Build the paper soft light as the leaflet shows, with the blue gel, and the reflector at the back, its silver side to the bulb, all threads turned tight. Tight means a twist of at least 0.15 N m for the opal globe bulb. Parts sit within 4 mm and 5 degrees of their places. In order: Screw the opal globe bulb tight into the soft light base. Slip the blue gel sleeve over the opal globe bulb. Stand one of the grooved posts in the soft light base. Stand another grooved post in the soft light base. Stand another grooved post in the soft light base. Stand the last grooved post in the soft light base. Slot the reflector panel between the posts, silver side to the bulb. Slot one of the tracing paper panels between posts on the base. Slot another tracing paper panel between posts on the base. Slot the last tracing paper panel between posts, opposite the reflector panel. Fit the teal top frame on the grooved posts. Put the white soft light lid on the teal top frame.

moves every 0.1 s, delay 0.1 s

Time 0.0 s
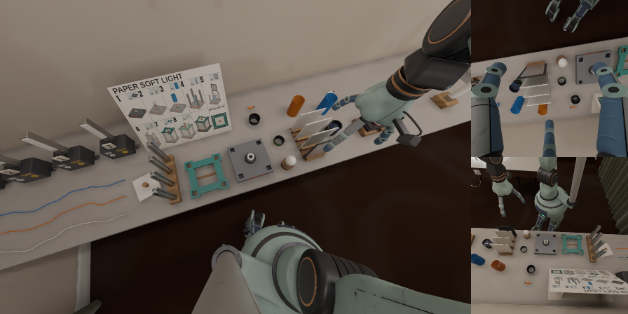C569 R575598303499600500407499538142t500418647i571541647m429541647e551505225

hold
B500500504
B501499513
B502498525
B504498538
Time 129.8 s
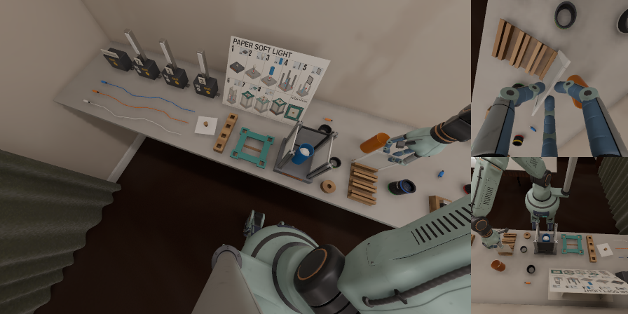C569 R647643303500600500538500593018t500484647i515509647m486509647e591528259

Rt500505500i495497500m505497500
Rt500506500i495497500m505497500
Rt500505500i495497500m505497500
Rt500500499i497498500m505497500
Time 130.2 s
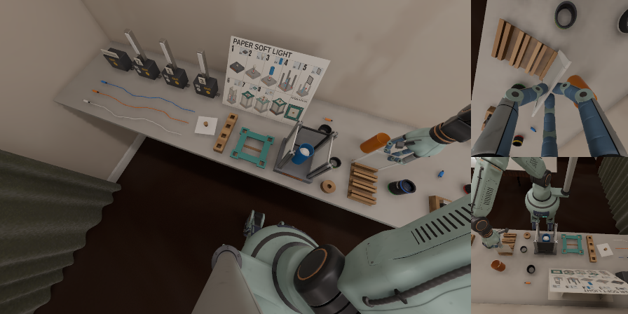C569 R647643303500600500538500593009t500488647i511506647m490506647e591528259

Ri500499499m506496499
Rt500507497i495496497m506496496
Rt500512496i490494494m510493493
Rt500515494i486492491m513491490
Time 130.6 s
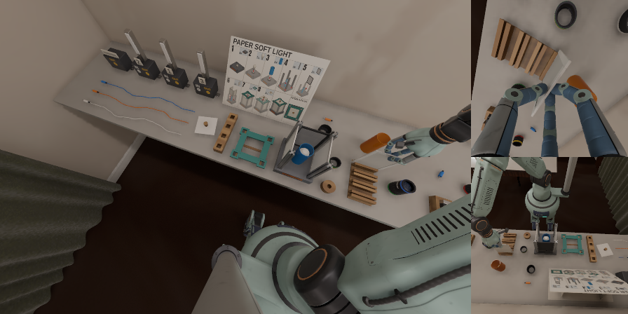C569 R647643303500600500538500593003t500489647i508505646m494505647e591528259

R500498500i487491491
R500491500i488491492
R499481500m511490491
R497470499
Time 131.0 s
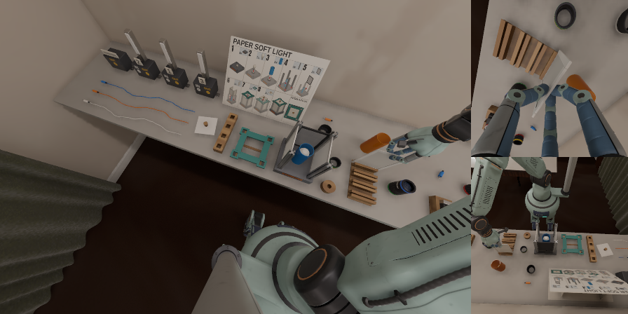C569 R647640303500600500538500593001t500490647i507505646m495505646e590528258

R493463498
R480461497
R468464496
R461466495
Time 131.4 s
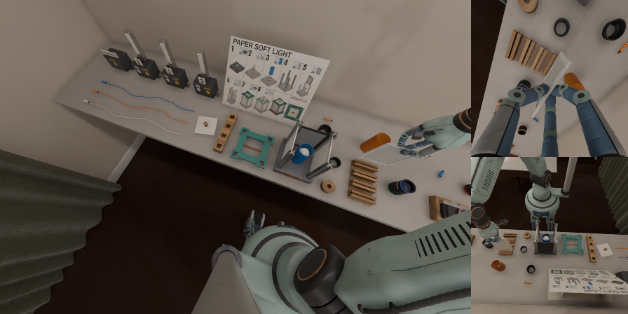C569 R640624302500600500538500593001t500490647i507505646m495505646e583521253

R458467494m510491492
R459468494
R459468495499500501500
R458468495
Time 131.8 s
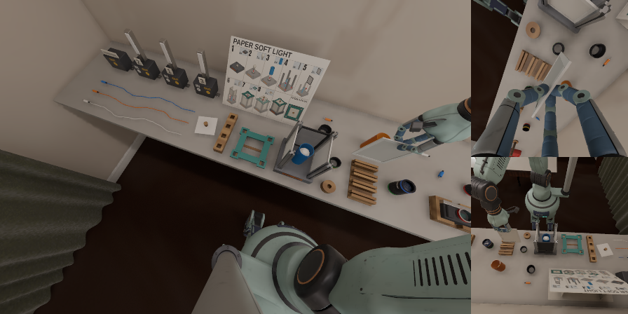C569 R625611300500600500538500593001t500490647i506505646m494505646e568512243

R457469495499500501500
R456472495
R455474495499500501500
R453478496
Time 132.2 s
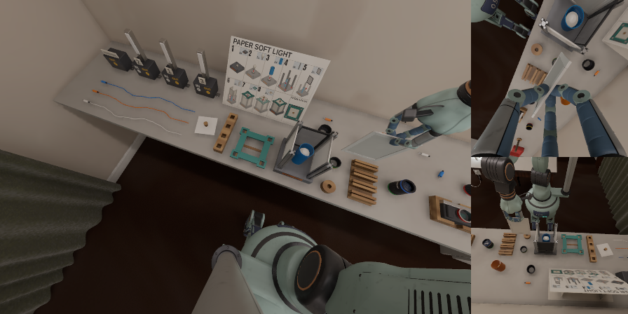C569 R603596297500600499538501593001t500490647i506505646m494505646e556507232

R451482497t500513493
R449486498499500501500
R449489499
R451491499
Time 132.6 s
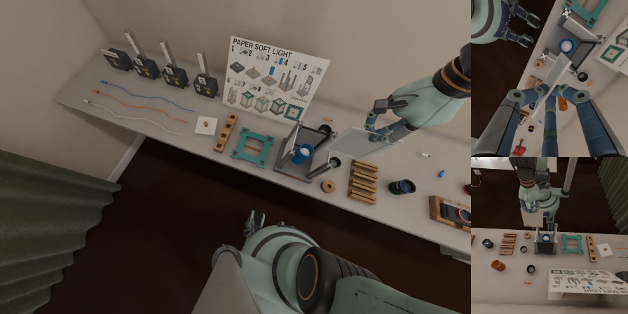C569 R581589296500600498538502593001t500491647i506505646m494505646e549505220

R455493499
R465498500499500502500
R478504501
R490508501
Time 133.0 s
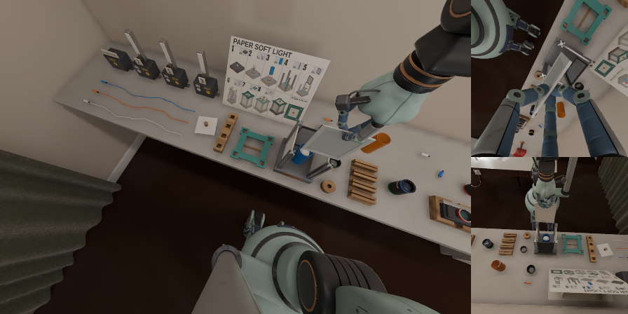C569 R564587296499600497537503593001t500491647i506505646m494505646e549505214

R497508500m510491493
R499507500
R500505501
R500503501
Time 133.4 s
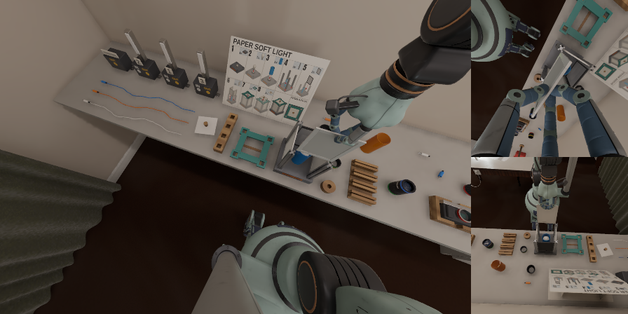C569 R562590296499600496537504593001t500491647i506505646m494505646e550505214

R500502500t499514492i489492493
hold
Rt500512493i488491492m512491491
hold
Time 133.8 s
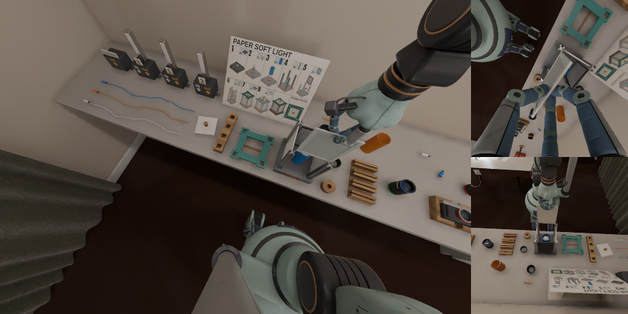C569 R563591296499600496537504593001t500491647i506506646m494506646e550505214

hold
R499501500
R498501499
R498502498
